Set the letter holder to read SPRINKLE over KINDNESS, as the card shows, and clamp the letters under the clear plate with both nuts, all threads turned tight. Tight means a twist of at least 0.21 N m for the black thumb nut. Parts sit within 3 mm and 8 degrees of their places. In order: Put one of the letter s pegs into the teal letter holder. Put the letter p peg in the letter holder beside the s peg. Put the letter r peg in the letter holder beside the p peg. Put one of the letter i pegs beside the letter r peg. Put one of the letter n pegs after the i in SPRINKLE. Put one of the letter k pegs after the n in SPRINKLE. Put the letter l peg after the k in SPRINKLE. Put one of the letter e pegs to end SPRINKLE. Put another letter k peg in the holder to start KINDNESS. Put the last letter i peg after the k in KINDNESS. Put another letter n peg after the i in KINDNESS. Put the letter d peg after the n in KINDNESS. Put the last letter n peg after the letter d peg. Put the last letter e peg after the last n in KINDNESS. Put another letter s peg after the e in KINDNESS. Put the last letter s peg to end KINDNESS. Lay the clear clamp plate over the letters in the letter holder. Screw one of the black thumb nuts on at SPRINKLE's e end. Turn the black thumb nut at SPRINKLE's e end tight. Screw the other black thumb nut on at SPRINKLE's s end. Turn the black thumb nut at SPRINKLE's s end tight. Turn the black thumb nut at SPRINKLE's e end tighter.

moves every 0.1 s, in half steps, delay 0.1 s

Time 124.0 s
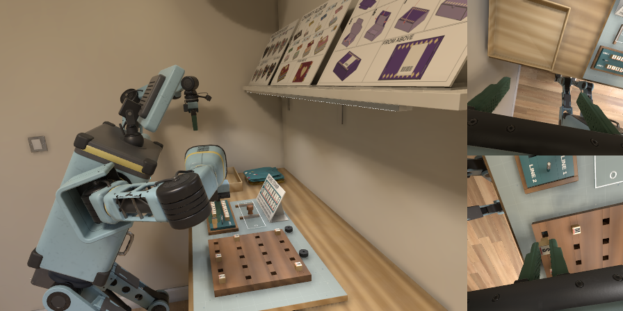C514 R476609479500600500599500514016e474557406 L448554618500600501516501401110e373515628

R492500602e544486604
R490502602e536490603
R490504602e528492602
R491512592500498498500e521500595
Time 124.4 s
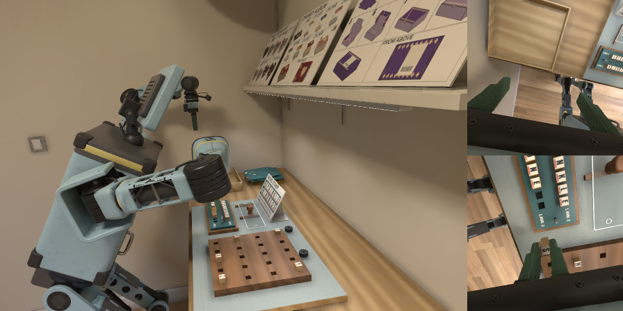C514 R474609502499600500599501515016e482554429 L448554618500600501516501401110e373514628

R494524572e514508575
R497540544e509516544
R499552518
R500542502
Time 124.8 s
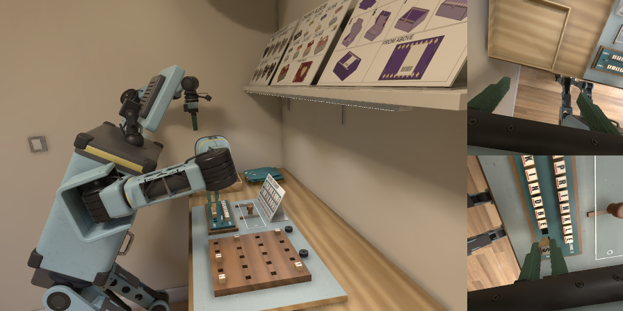C514 R473616516500600499599500516016e485558441 L448554618500600501516501401110e373515628

R500520498
hold
hold
R498504498500502500500
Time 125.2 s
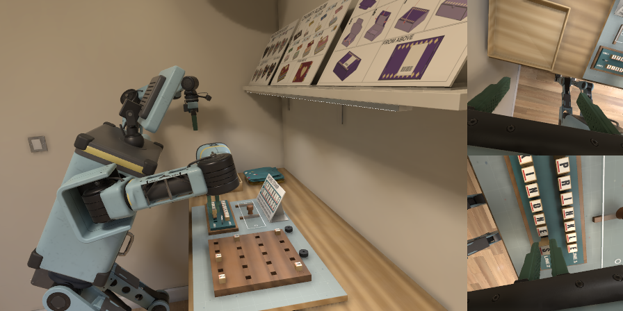C514 R473620516500600500599500516016e485559440 L448554618500600501516501401110e373515628

R498508498500504500500
R500512500
R500518500
R500524500
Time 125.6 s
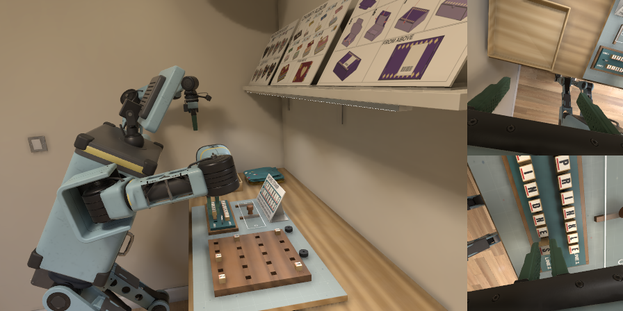C514 R472623515500600500599500514016e485561440 L448554618500600501516501401110e373515628

R500524500500500500516
R500516500
hold
hold
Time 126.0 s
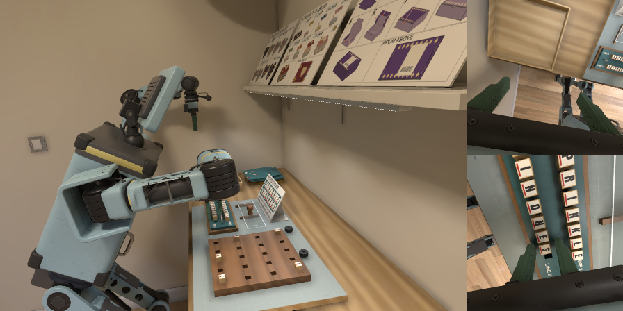C514 R472627515500600500599500514032e486563441 L448554618500600501516501401110e373515628

R500498500
R500488500
R500474500
R500460500
R501452496e494468489
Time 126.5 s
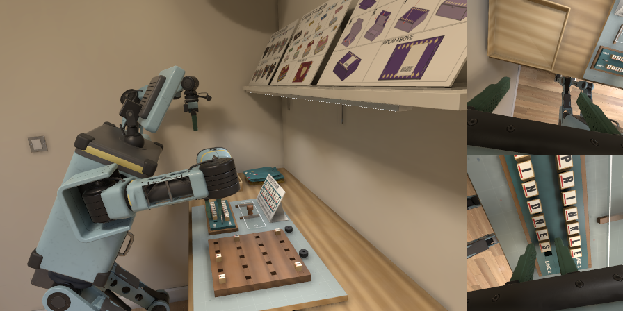C514 R472623515500600500599500514032e485560440 L448554618500600501516501401110e373515628

R504458472
R505472444
R509484418
R510494398
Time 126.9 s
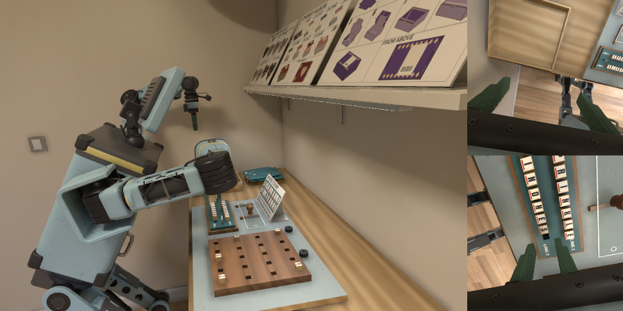C514 R473615507500600500599500514032e483557428 L448554618500600501516501401110e373515628

R511498392e466506385
R511500392e455504387
R511500392
R510502390
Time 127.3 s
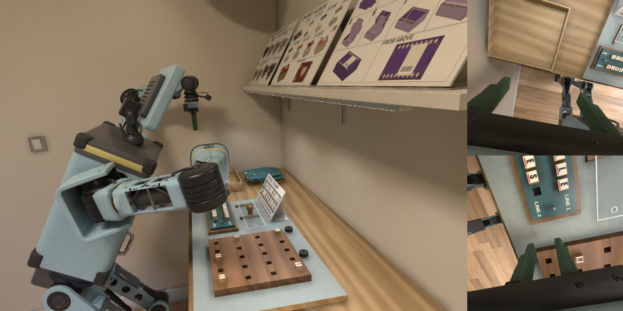C514 R476614483500600500599500514032e473559403 L448554618500600501516501401110e373515628

R512500390500502500500
R512506390
R511512394e418522418
R509520404e423520435
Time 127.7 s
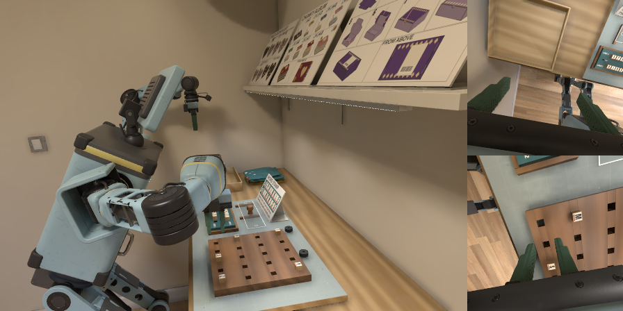C514 R478615462500600501599500513032e461564387 L448554618500600501516500401110e373515628

R507528434
R504530464
R502520486
hold
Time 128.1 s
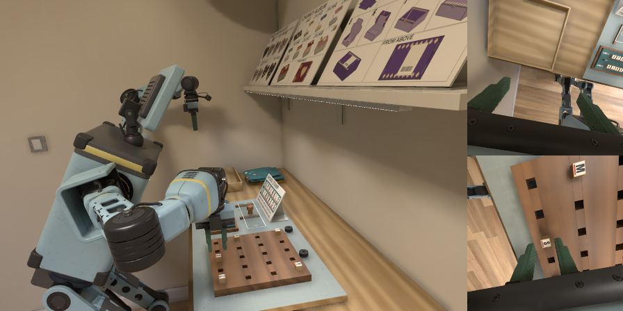C514 R479621446500600501599500513032e448569376 L448554618500600501516501401110e373515628

hold
hold
R500514502
R500528502500498500500
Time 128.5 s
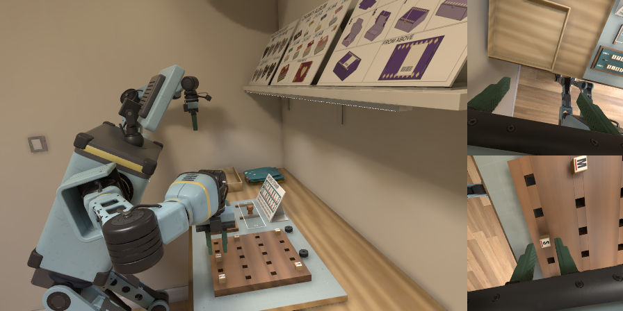C514 R479621446500600500599500513032e448569376 L448554618500600501516501401110e373515628

R500528502
R500520500
hold
R500502500
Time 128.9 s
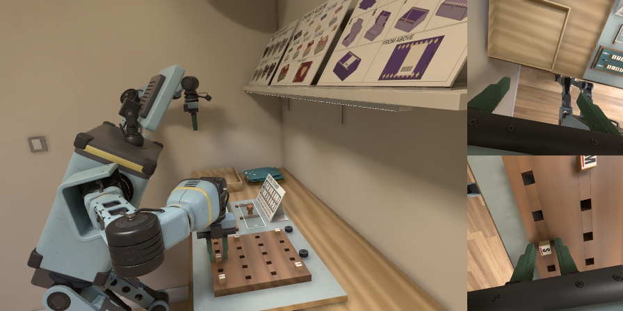C514 R479627446500600500599500514032e448570376 L448554618500600501516501401110e373515628

hold
R500500500500500500468
hold
hold
hold
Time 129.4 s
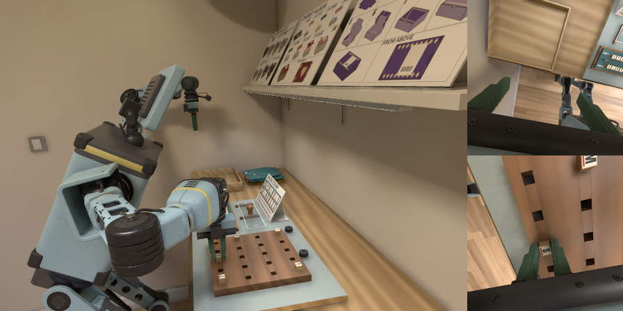C514 R479627447500600500599500514016e448570376 L448554618500600501516501401110e373515628

hold
hold
R500494500
R500484500
R502468500
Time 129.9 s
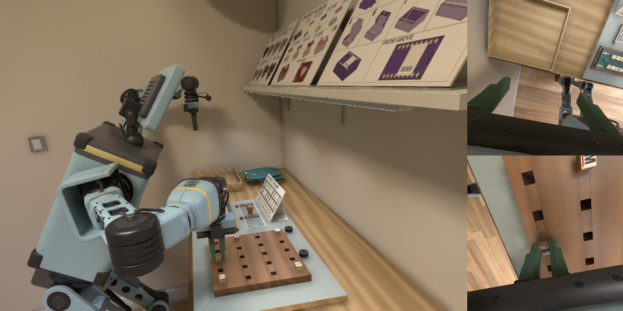C514 R479625446500600500599500514016e448570376 L448554618500600501516501401110e373515628

R502452500
R500444510
R498444528
R494454552e543468535
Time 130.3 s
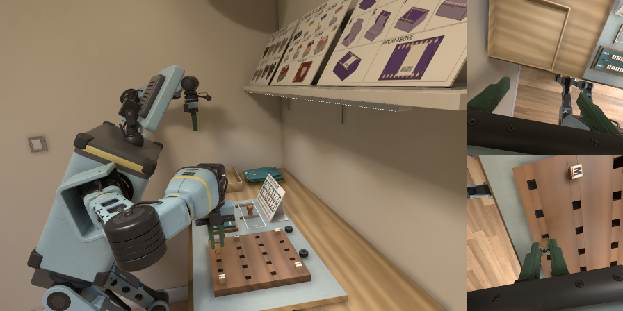C514 R479614449500600500599500514016e451566378 L448554618500600501516501401110e373515628

R492468578e560460554
R491484592
R493494596
R490500598500498500500
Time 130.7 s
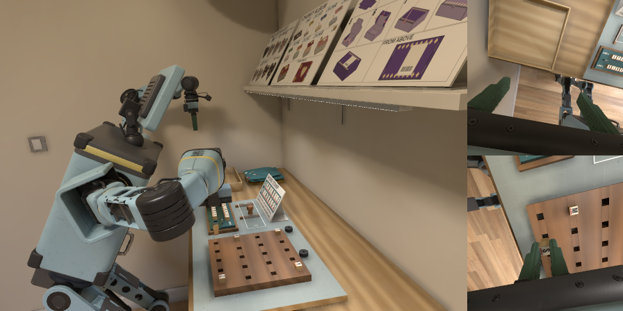C514 R477609468500600500599500514016e465559393 L448554618500600501516501401110e373515628

R490500598
R491500596e552482591
R491500596e544480592
R491502596e537482597
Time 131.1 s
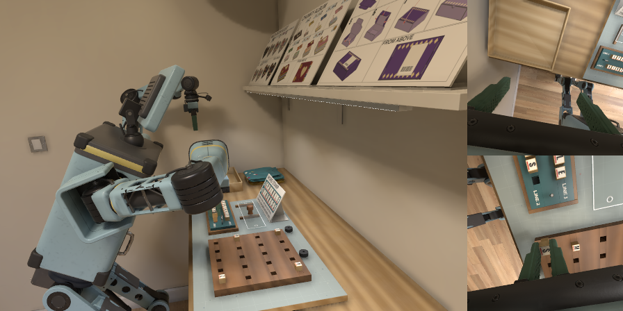C514 R475609487500600499599500515016e475556408 L448554618500600501516501401110e373515628

R491504596502498500500e531490596
R492512586e524502587
R493524566e517510570
R496538540e511516542
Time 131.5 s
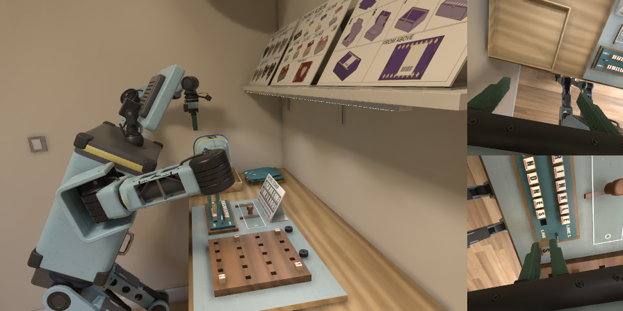C514 R473612508500600499599500516016e483555432 L448554618500600501516501401110e373515628

R497550516
R500544502
hold
hold
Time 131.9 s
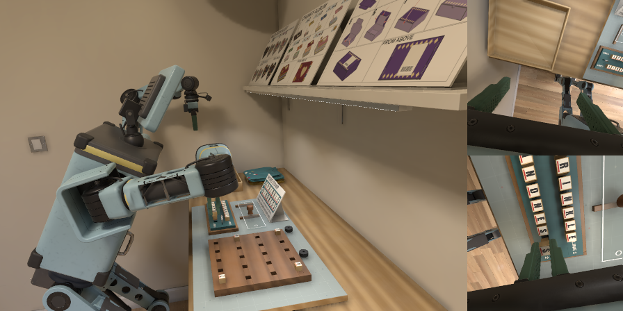C514 R473620510500600500599500516016e484559435 L448554618500600501516501401110e373515628

R500500500
hold
R500504500
R500506500
R498510500
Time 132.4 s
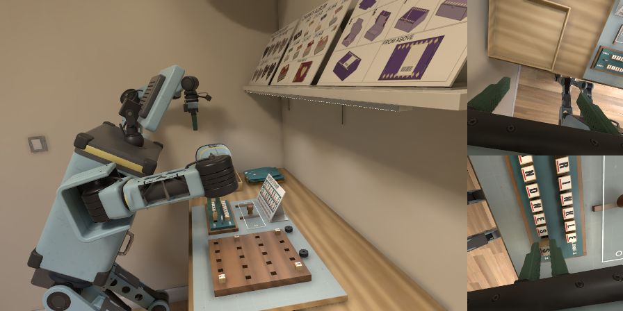C514 R473621510500600500599500516016e485559435 L448554618500600501516501401110e373515628

R498514500
R500520500
R500526500
R500524500500500500516
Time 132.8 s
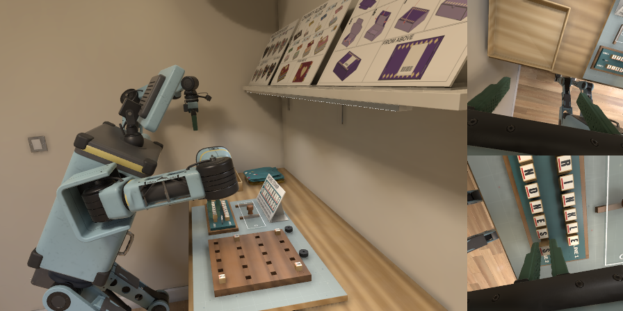C514 R473624511500600500599500515016e485562435 L448554618500600501516501401110e373515628

hold
hold
hold
R500494500
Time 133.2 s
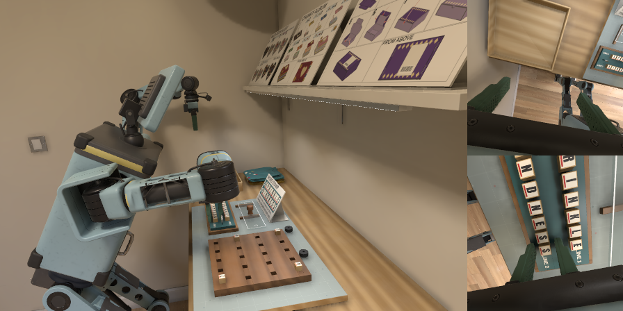C514 R473627511500600500599500515032e485563435 L448554618500600501516501401110e373515628

R500484500
R500470500
R500458500
R510456504500500500512e494468501
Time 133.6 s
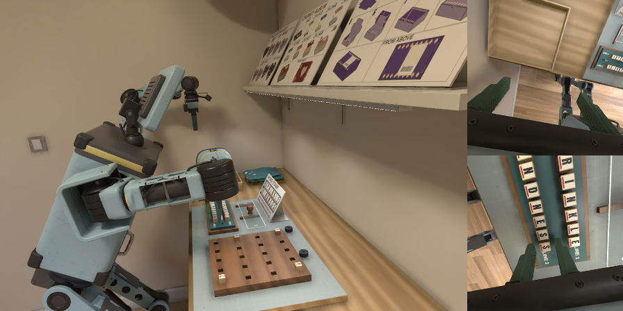C514 R473623510500600500599500516032e485561435 L448554618500600501516501401110e373515628

R529464511e496478510
R549476522e501494518
R570490532e503502529
R582498533
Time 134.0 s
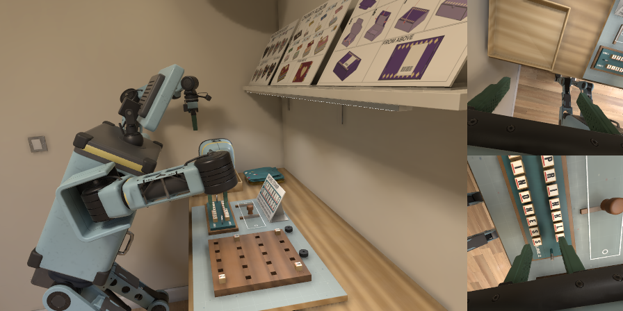C514 R481615514500600500599500516044e484557438 L448554618500600501516501401110e373514628

R586500534
R583500536
R577506535
R564512529e501508543
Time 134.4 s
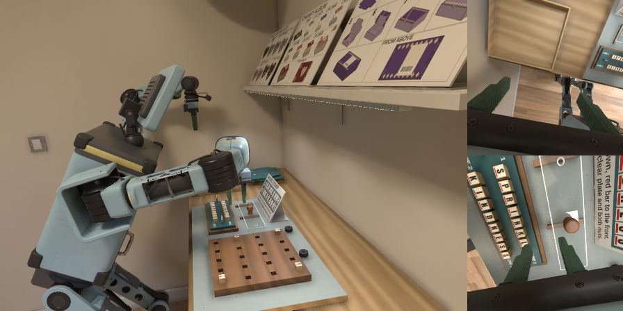C514 R499615521499600500599501516044e486560447 L448554618500600501516501401110e373515628

R542516519
R521514509
hold
hold
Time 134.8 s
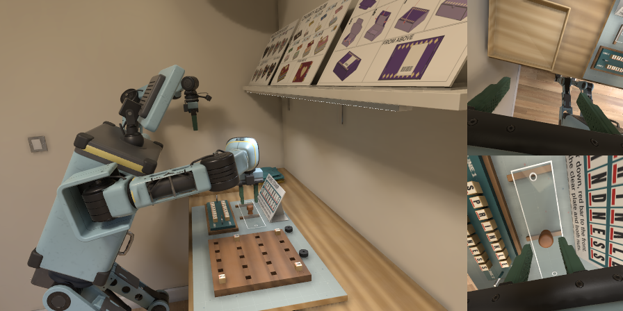C514 R507618525499600500599501516044e486561451 L448554618500600501516501401110e373514628

hold
R500520500500504498500
R500540502500506500500
R500540502500504500500
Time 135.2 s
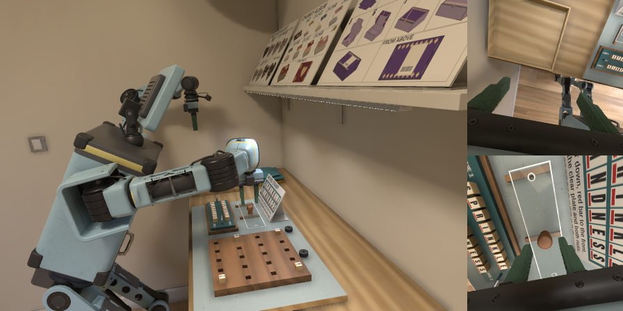C514 R507619525500600500599500514044e486562451 L448554618500600501516501401110e373514628

R500526502
R500512500
hold
hold
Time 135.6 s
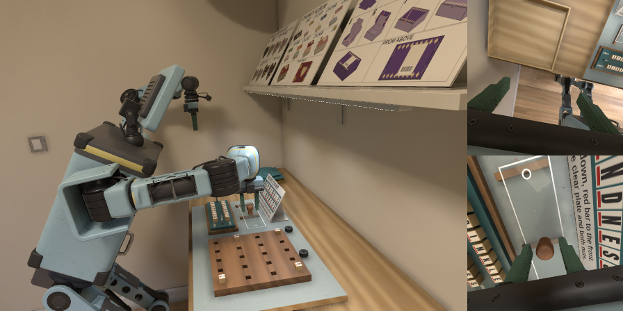C514 R507625525500600500599500513044e486566451 L448554618500600501516501401110e373514628

R498500500500500500460
R498500500500500500460
R500500500500500500465
hold
